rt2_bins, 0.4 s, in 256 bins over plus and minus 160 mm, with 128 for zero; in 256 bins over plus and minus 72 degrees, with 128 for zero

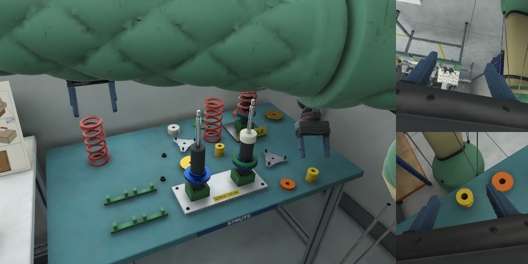R 515 -62 105, -68 18 -71, 26 97 0, 78. L 541 643 388, -71 0 -70, 0 -100 0, 80. Camera -136 605 744, 79 -27 -55, -31 -95 2

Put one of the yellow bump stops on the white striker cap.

0 126 127 119 128 128 128 73 129 128 127 128 128 128 70
